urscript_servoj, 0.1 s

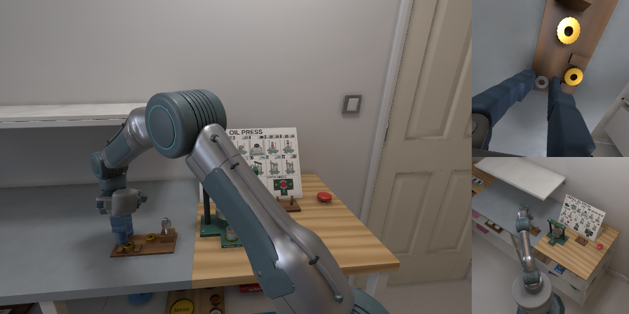R joints -46 41 80 2 61 -45, 465 460 20, -5 0 -100, -100 0 5, 28. Torso joints 71. Base. Camera -180 167 515, 93 -8 -35, -9 -100 -1
servoj([-0.8001, 0.7143, 1.3935, 0.0385, 1.0646, -0.7864])
rq_move(177)
set_torso([0.071])
set_base([0.000, 0.000, 0.0000])

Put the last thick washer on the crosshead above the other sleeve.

servoj([-0.7989, 0.7154, 1.3902, 0.0385, 1.0670, -0.7874])
